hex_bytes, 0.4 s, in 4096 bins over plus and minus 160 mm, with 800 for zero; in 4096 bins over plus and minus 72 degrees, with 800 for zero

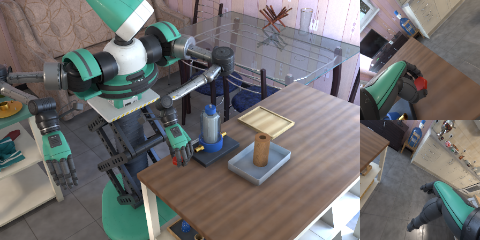R -391 758 837, 1 100 0, 45 0 -89, 96, tips 15 -12 123, 21 106 124, 4 106 125, -13 107 122, -28 104 102. L -59 892 1025, 0 100 0, -49 1 87, 34, tips 15 -23 124, 21 -71 125, 4 -73 125, -13 -65 122, -28 -67 109. Base. Camera 968, -3 57 82, 100 5 0

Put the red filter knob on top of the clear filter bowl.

8008008008008008000008008008008008008008008008008008008008008008005398D449D8017FC63FCAB7EE88C84E8097B78287F67CF80E800800800800800800800800800
